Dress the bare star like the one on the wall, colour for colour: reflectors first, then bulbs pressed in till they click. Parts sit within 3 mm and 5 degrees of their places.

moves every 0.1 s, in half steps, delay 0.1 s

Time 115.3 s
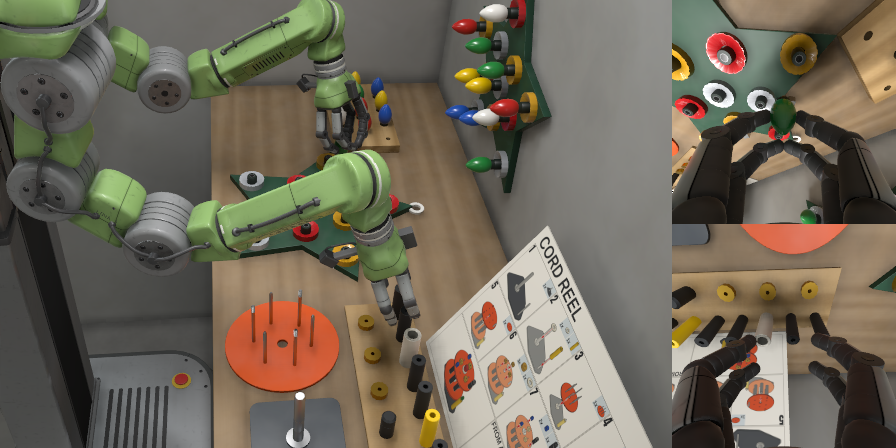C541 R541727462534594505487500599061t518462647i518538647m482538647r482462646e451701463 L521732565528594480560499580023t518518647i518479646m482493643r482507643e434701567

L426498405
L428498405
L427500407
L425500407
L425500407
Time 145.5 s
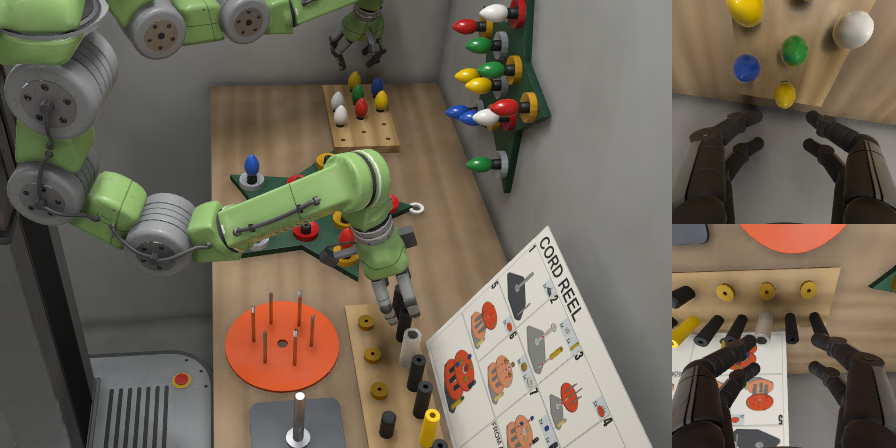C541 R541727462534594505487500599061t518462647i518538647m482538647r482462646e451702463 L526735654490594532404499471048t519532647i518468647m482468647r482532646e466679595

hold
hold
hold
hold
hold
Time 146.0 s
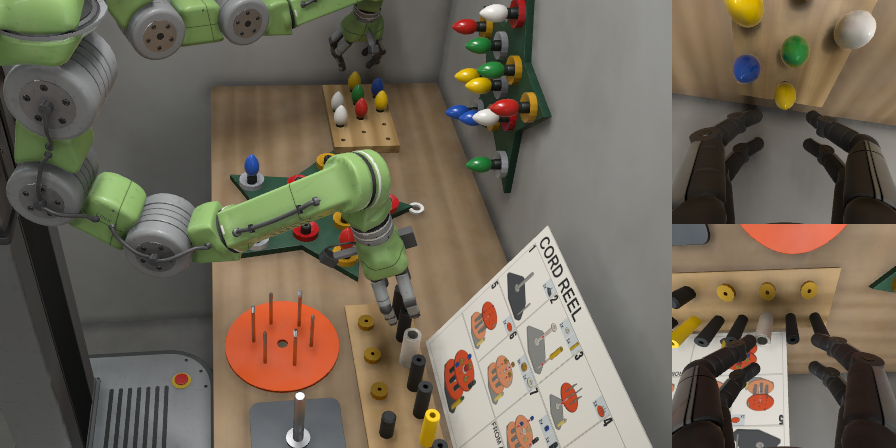C541 R541727462534594505487500599061t518462647i518538647m482538647r482462646e451702463 L526735654490594533404500471048t519532647i518468647m482468647r482532646e465679594

hold
L497496497
hold
L499498498
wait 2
L499524496t500494500i500506500m500505500r500495500
L497548493t500488500i500512500m500511500r500489500
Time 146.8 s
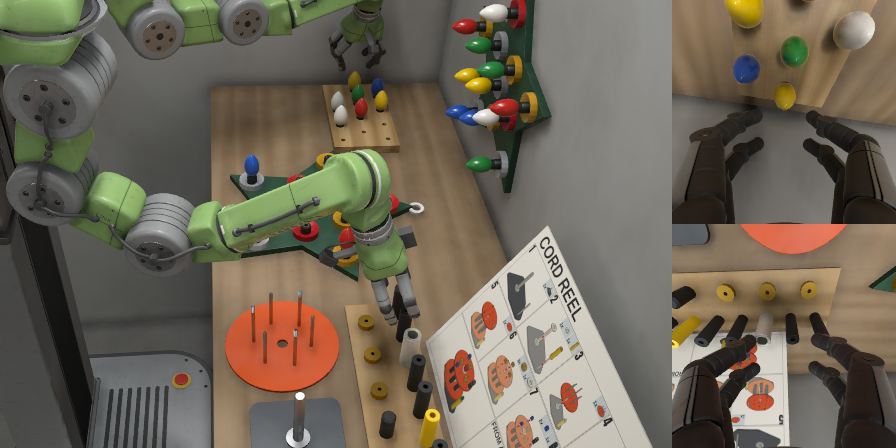C541 R541727462534594505487500599061t518462647i518538647m482538647r482462646e451702463 L526735654490594533404500471048t519532647i518468647m482468647r482532646e465679594

L497550493t500487500i500512500m500512500r500488500
L499532498t500494500i500507500m500511500r500489500
L499516498t500495500i500506500m500505500r500495500
Lt500498499i500503499m500501500r500499500
Lt500494498i500508497m500504498r500496498
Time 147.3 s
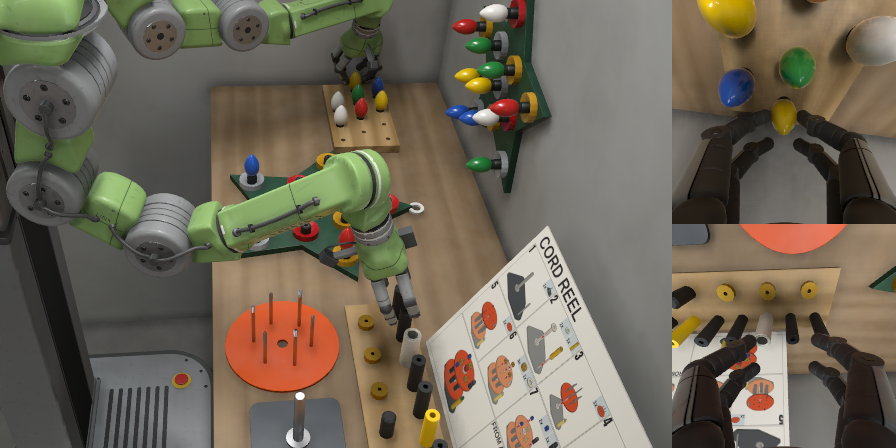C541 R541727462534594505487500599061t518462647i518538647m482538647r482463646e451702463 L526745653490594532404500471026t519521647i518478647m482481647r482519646e465682594

Lt500490496i500513495m500509496r500491496
L498494500t500489496i500515495m500511496r500489496
L498488500
L498482500
L498478500
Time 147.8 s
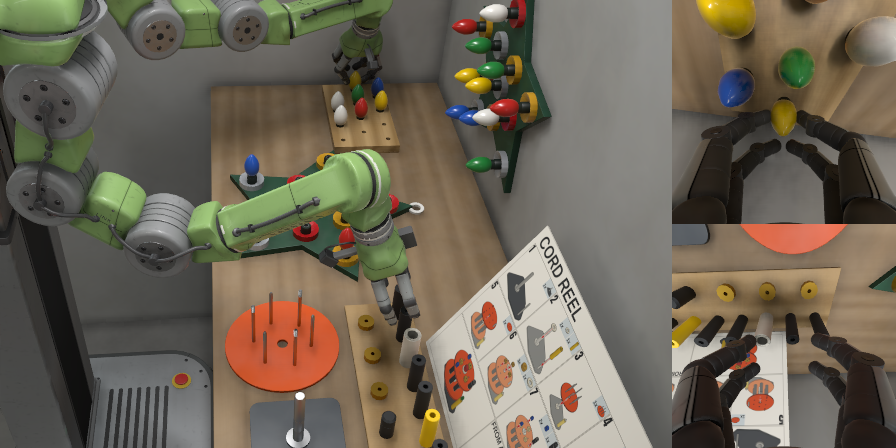C541 R541727462534594505487500599061t518462647i518538647m482538647r482462646e451702463 L526744653490594533404500472024t519519646i518479646m482491643r482509643e465682594

L499474498
L497470497
L497464497
L499456498
L496442481500506500500
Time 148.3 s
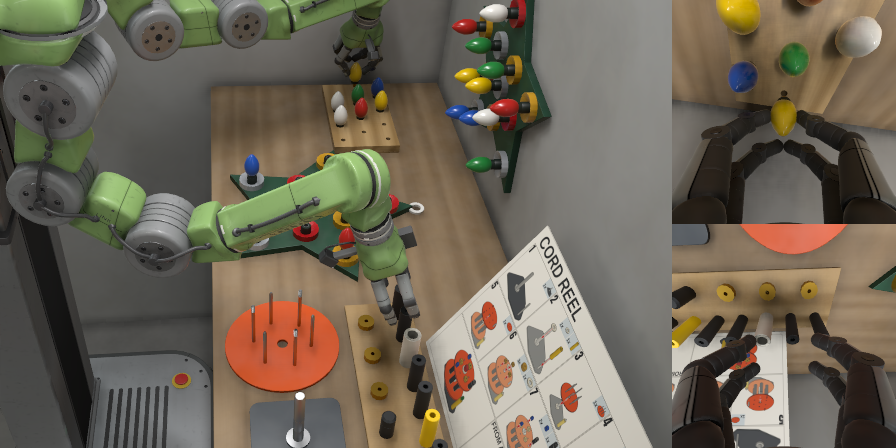C541 R541727462534594505487500599061t518462647i518538647m482538647r482462646e451702463 L526739653490594533404500472024t519519646i518479646m482492642r482508642e465680594

L491430459500514500500
L484440427500522500500
L482462401500528502500
L479484386500532502500
L480498384500532502500
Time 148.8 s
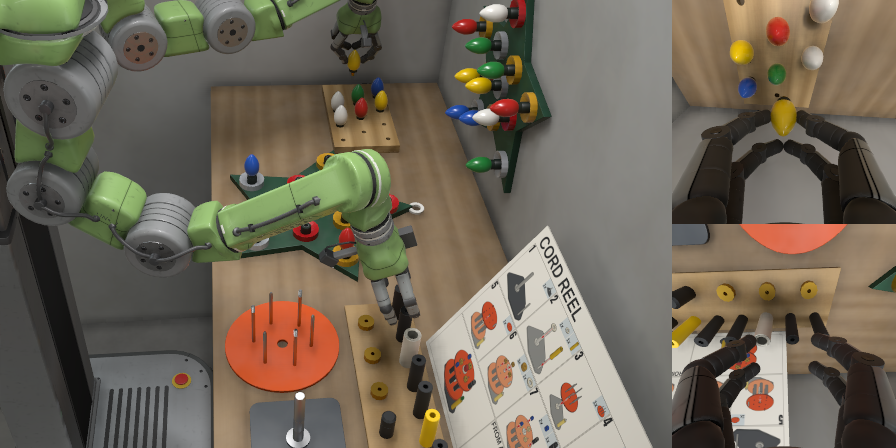C541 R541727462534594504487500599061t518462647i518538647m482538647r482462646e451702463 L524724640495594534401501485024t519519646i518479646m482492642r482508642e459681586

L479506386500532502500
L481508387500534502500e448530449
L479508386498534501500e447528453
L479508386498532501500e448522457
L479506386498532501500e451514462
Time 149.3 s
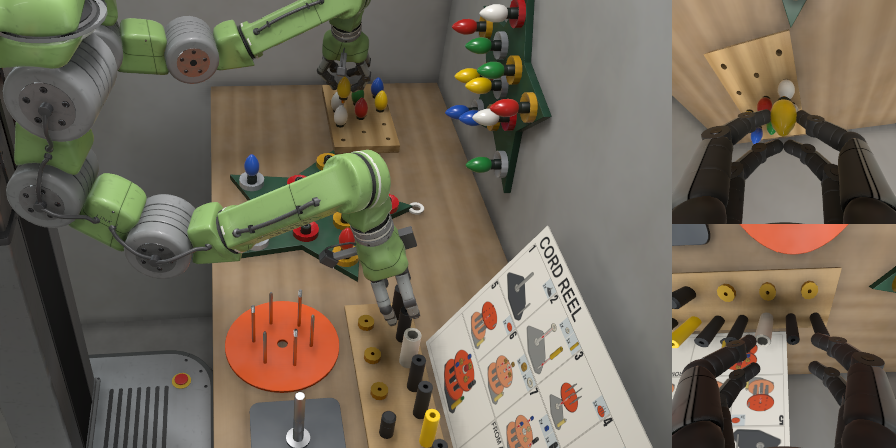C541 R541727462534594505487500599061t518462647i518538647m482538647r482462646e451702463 L520725611505594534401500515024t519519646i518479646m482492642r482508642e445688571

L479508386500534502500e452514466
L479508386500534502500e456512469
L479508386498532500500e459510474
L481508387498532500500e462508479
L479508386498534501500e468506480
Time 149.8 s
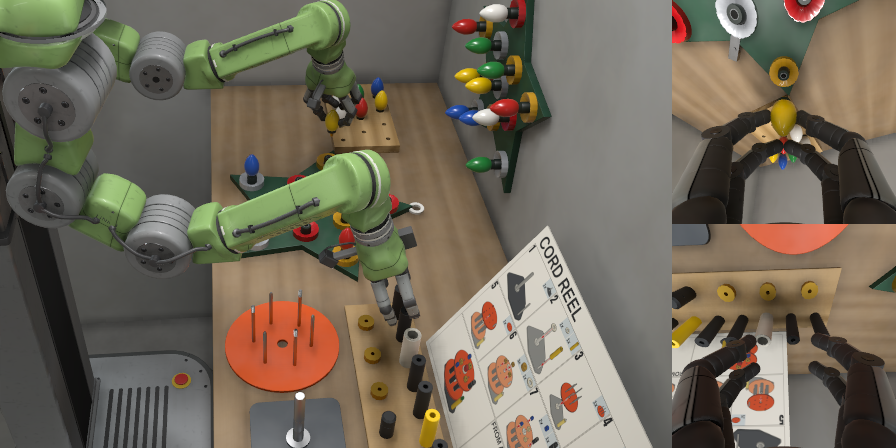C541 R541727462534594505487500599061t518462647i518538647m482538647r482462646e451702463 L515726583515594532409500542024t519519646i518479646m482492642r482508642e432692563

Re502498500 L479510386498534501500e475508484
L481512389498532500500
L481522395500532500500
L482530408500528502500
L487538442498518501500
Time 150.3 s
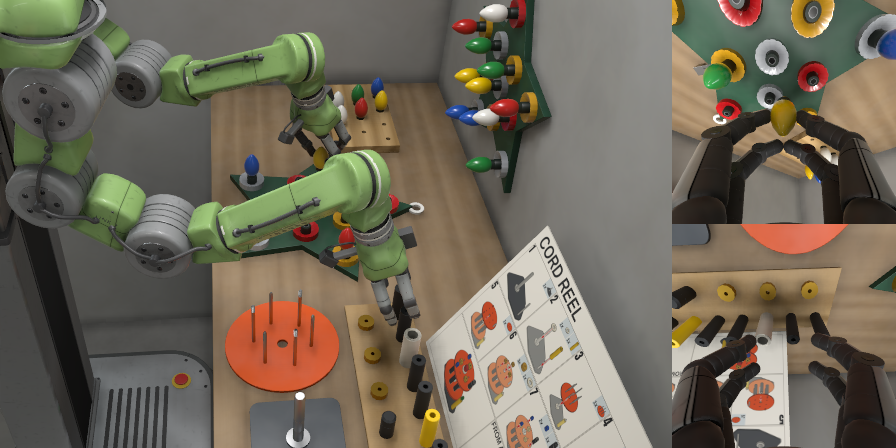C541 R541727462534594505487500599061t518462647i518538647m482538647r482462646e451702463 L511729554523594526425500566024t519519646i518479646m482492642r482508642e426694559

L494534474498508500500
L497524495
hold
hold
hold
